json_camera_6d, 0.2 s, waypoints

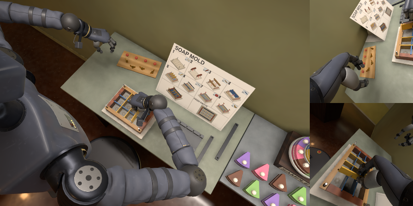R -81 31 1006, 0 38 93, -82 -54 22, 0, tips 15 38 124, 24 52 126, 6 54 125, -10 43 56, -22 42 51. L -246 -267 1026, 0 37 93, -98 18 -8, 37, tips 15 -21 125, 23 -72 126, 6 -73 125, -10 -40 66, -21 -39 60. Base. Camera 1054, 1 -38 -93
{"right": {"position": [-0.081, 0.031, 1.006], "rotation": [-0.579, 0.754, -0.309, -0.815, -0.537, 0.217], "gripper": 0.000, "thumb": [0.015, 0.038, 0.124], "index": [0.024, 0.052, 0.126], "middle": [0.006, 0.054, 0.125], "ring": [-0.010, 0.043, 0.056], "little": [-0.022, 0.042, 0.051]}, "left": {"position": [-0.246, -0.267, 1.026], "rotation": [0.199, 0.909, -0.366, -0.980, 0.183, -0.078], "gripper": 0.037, "thumb": [0.015, -0.021, 0.125], "index": [0.023, -0.072, 0.126], "middle": [0.006, -0.073, 0.125], "ring": [-0.010, -0.040, 0.066], "little": [-0.021, -0.039, 0.060]}, "base": [0.000, 0.000, 0.000]}

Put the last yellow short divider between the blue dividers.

{"right": {"position": [-0.081, 0.033, 1.009], "rotation": [-0.579, 0.755, -0.307, -0.815, -0.538, 0.215], "gripper": 0.000, "thumb": [0.016, 0.049, 0.121], "index": [0.022, 0.045, 0.123], "middle": [0.006, 0.050, 0.123], "ring": [-0.011, 0.043, 0.056], "little": [-0.021, 0.041, 0.052]}, "left": {"position": [-0.246, -0.267, 1.026], "rotation": [0.199, 0.909, -0.366, -0.980, 0.183, -0.078], "gripper": 0.036, "thumb": [0.015, -0.021, 0.125], "index": [0.023, -0.072, 0.126], "middle": [0.006, -0.073, 0.125], "ring": [-0.010, -0.040, 0.066], "little": [-0.022, -0.039, 0.059]}, "base": [0.000, 0.000, 0.000]}
